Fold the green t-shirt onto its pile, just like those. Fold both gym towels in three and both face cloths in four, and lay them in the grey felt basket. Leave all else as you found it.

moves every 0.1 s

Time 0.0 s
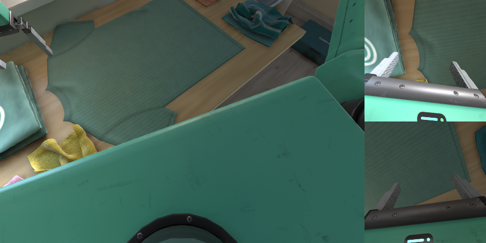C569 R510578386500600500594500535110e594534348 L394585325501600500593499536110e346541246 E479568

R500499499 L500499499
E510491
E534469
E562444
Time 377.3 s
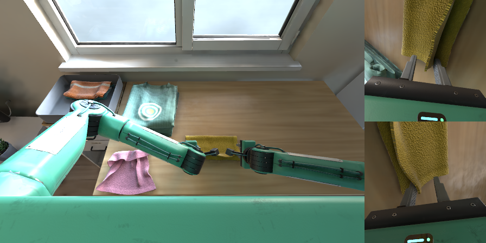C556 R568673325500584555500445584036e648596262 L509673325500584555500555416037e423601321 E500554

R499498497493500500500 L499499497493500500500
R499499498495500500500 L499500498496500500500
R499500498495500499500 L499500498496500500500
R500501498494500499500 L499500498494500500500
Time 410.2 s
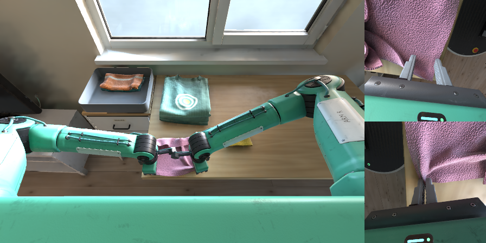C556 R517676305500600500476500597005e598580321 L468677305501600500499500400040e379598302 E500554

R508500499500507500500 L491499500500501501500
R508500499500507500500 L492499500500501501497
R508500499500506500500 L493499500
R507500499500504500500 L494499500
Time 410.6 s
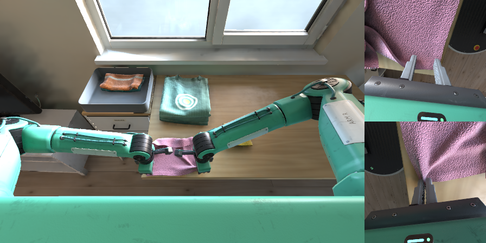C556 R520676305500600500485501599004e602581319 L465677305500600500499500400037e376597300 E500554

R504500498500503500500 L496500500
R502500498 L498500500
hold
hold
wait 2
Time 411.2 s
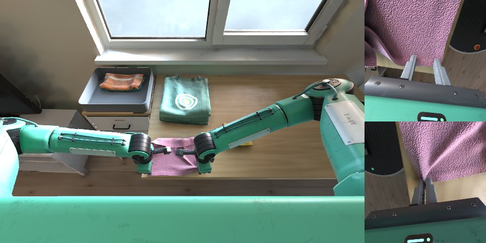C556 R521676305500600499487501599004e603581319 L464677305500600500499500400037e375597300 E500554

L501499499500500500504
L501497498501499500500
L501495497
hold
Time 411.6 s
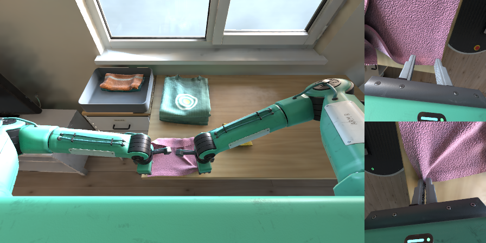C556 R521676305500600499487501599004e603581319 L464676305500600501499501400041e375596300 E500554

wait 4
L500500498
L500501497
L501503496499500500500
L501506497
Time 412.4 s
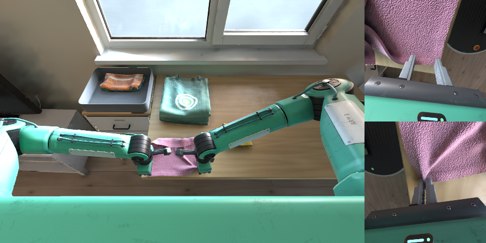C556 R521676305500600500487501599004e603581319 L464677304500600500499500400041e375597299 E500554

L500507499
L500506500
L500505499
L500504499
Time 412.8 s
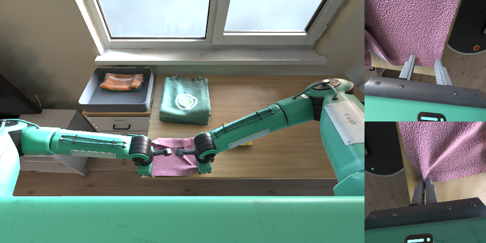C556 R521677305500600500487500599004e603581319 L464678304500600500499500400041e375598299 E500554

L500503499
L500502499
L500502499500500500492
hold
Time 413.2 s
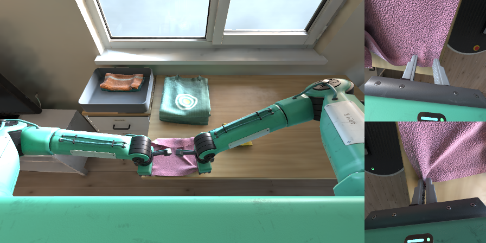C556 R521676305500600499487501599004e603581319 L464678304500600500499500400033e375598299 E500554

hold
hold
L500502499500500500493
hold
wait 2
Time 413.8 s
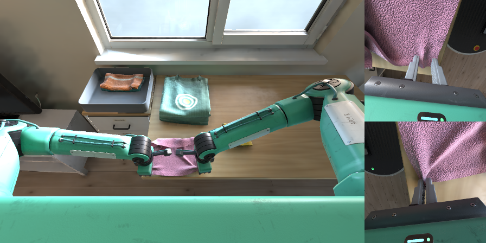C556 R521676305500600499487501599004e603581319 L464678304500600500499500400026e375598299 E500554

L500502499500500500493
hold
hold
hold
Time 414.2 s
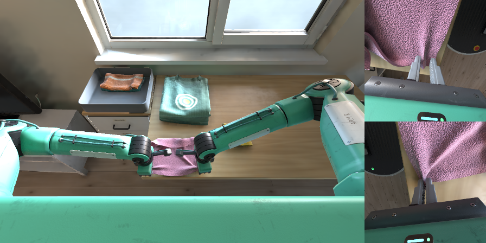C556 R521676305500600499487501599004e603581319 L464678304500600500499500400020e375598299 E500554

L499502499500500500492
hold
hold
hold
L500502499500500501494
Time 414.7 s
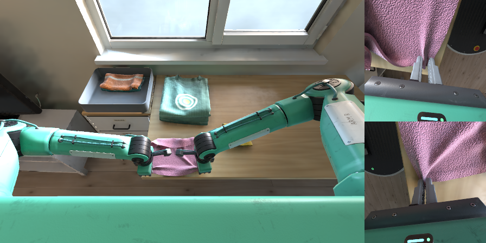C556 R521676305500600499487501599004e603581319 L464678304501600500499500400013e375598299 E500554

L500502499500500501494
hold
hold
hold
hold
L500502499
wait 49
R501498500 L500500499
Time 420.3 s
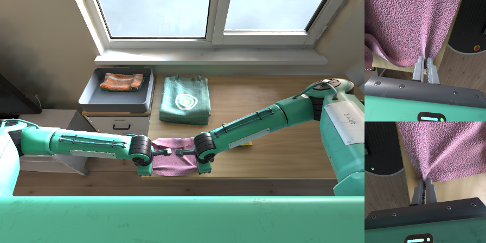C556 R521676305500600499487501599004e603581319 L464678304500600500499500400007e375598299 E500554

R501496500500501500500 L500497499
R501492500500502500500 L500492500
R501488500501502500500 L501487502500500500490
R502484502501503500500 L501482503
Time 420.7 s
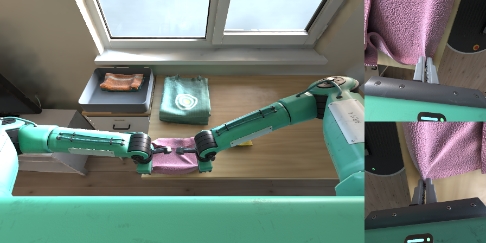C556 R521672305500600500489500599004e604579319 L464674305500600500499500400004e375596300 E500554

R503481503500503500500 L502478505
R503477505500503500500 L502474508
R503474508500503500500e507480501 L503472510
R504472511500502500500e507479500 L503470513
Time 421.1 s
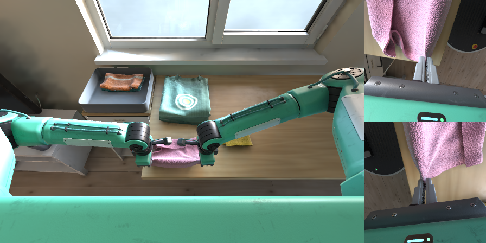C556 R522662309500600500493500600004e607572319 L465662309500600500499500400004e374591302 E500554

R505471514500502500500e508477499 L504470515
R505471516e508478498 L504471517
R505471518500501500500 L504472518
R505471520500502500500 L504472520
